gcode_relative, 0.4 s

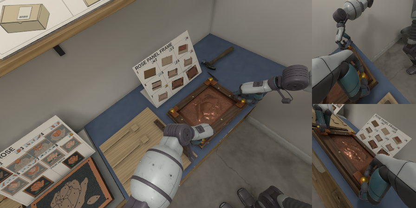R 528 -221 847, 4 4 -100, 86 51 5, 9, tips 24 37 132, 26 78 134, 9 54 80. L 486 106 845, 1 -5 -100, 6 100 -5, 9, tips 25 -37 133, 26 -78 134, 9 -54 80. Base. Camera 341 328 1607, 52 -16 -84, -52 -84 -16

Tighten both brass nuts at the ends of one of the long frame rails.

T1 G91 G1 X-2.6 Y-2.3 Z-0.1 A0.1 B0.4 C-39.4 S0.0
T2 G91 G1 X-2.5 Y-2.2 Z0.0 A0.1 B0.1 C-39.2 S0.0
T2 M100 (middle) 0.0 -1.3 -1.1
